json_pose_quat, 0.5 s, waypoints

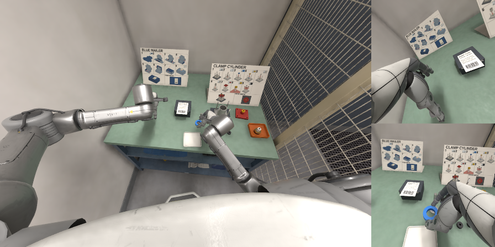R 552 -165 147, 23 45 -86, 87 -49 -2, 25, tips 14 21 134, 17 76 136, 7 48 68, -11 46 61. L 643 82 209, 0 0 -100, -100 0 0, 104, tips 9 10 133, 25 -112 135, 6 -113 135, -11 -113 131. Base. Camera 127 -11 755, 57 -9 -81, -16 -99 0
{"right": {"position": [0.552, -0.165, 0.147], "rotation": [0.142, -0.835, -0.484, -0.220], "gripper": 0.025, "thumb": [0.014, 0.021, 0.134], "index": [0.017, 0.076, 0.136], "middle": [0.007, 0.048, 0.068], "ring": [-0.011, 0.046, 0.061]}, "left": {"position": [0.643, 0.082, 0.209], "rotation": [0.001, 0.707, -0.707, -0.001], "gripper": 0.104, "thumb": [0.009, 0.010, 0.133], "index": [0.025, -0.112, 0.135], "middle": [0.006, -0.113, 0.135], "ring": [-0.011, -0.113, 0.131]}, "base": [0.000, 0.000, 0.000]}

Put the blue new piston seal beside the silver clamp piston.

{"right": {"position": [0.608, -0.223, 0.166], "rotation": [0.122, -0.876, -0.407, -0.229], "gripper": 0.010, "thumb": [0.015, 0.031, 0.133], "index": [0.018, 0.067, 0.134], "ring": [-0.011, 0.045, 0.061]}}
